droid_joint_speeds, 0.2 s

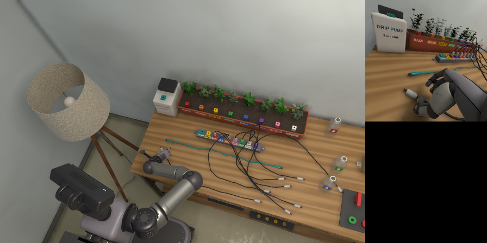R joints 73 28 66 109 15 79 -21, 484 8 835, 36 40 -84, 73 -68 -1, 15, tips 14 20 91, 14 58 92, 6 37 62, -8 34 55. Torso joints 821. Base. Camera 11 -541 2460, 37 28 -89, 34 -93 -15

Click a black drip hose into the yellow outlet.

[-0.13, -0.26, -0.02, -0.42, -0.03, -0.15, 0.03, 0.91, 0.000, 0.036, -0.010, 0.001, -0.036, -0.015, 0.000, 0.000, -0.006, 0.000, 0.000, 0.000, 0.000, 0.000, 0.000, 0.00]
